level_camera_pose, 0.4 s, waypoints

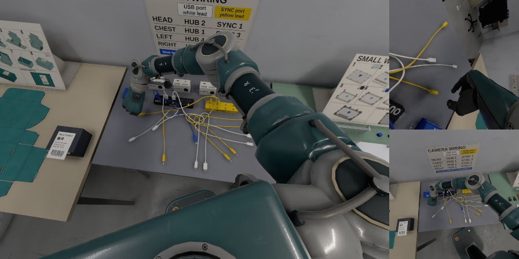R -266 659 404, -42 86 30, -17 25 -95, 9, tips 14 29 125, 15 63 125, 7 43 73, -10 40 64, -22 39 58. Base. Head -18 65. Camera 741, 0 91 41, 100 0 0
R433665351458586530483525405009t500500500i500500500m500500500r500500500l500500500 B500500500 E500500

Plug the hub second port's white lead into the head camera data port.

R434660351458586529484524404009i500501500m500500501r500500502
